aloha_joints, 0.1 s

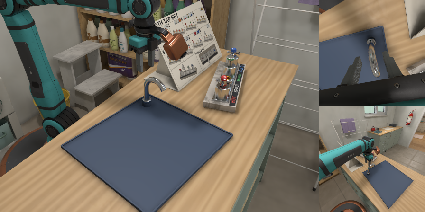R joints 19 -13 105 1 89 22, 495 -148 176, -2 3 -100, 66 75 0, 46. Base. Camera 567 -1078 652, -2 82 -58, 100 2 -1
[0.338, -0.220, 1.836, 0.017, 1.556, 0.388, 0.42, 0.000, 0.000, 0.000]

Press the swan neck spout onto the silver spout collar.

[0.338, -0.221, 1.837, 0.014, 1.557, 0.387, 0.42, 0.000, 0.000, 0.000]
